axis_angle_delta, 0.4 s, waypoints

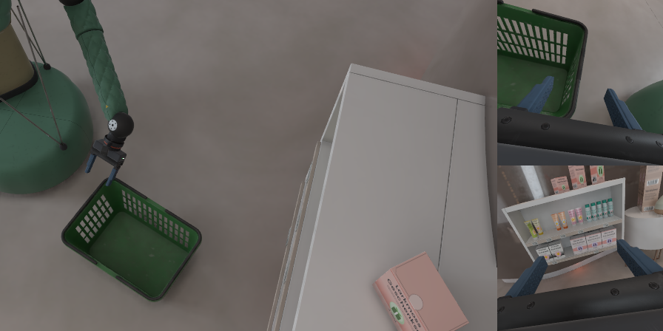R 673 -202 1098, 78 62 -11, 62 -78 2, 110. L 447 164 308, 35 -68 -65, -89 -46 0, 81. Camera 1340 110 2193, -32 26 -91, 51 86 6

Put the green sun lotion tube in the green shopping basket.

right position: 0.1 0.0 -0.1; rotation: -0.96 -0.27 0.10 0.1
left position: 0.1 0.1 0.3; rotation: -0.88 -0.47 0.00 0.4
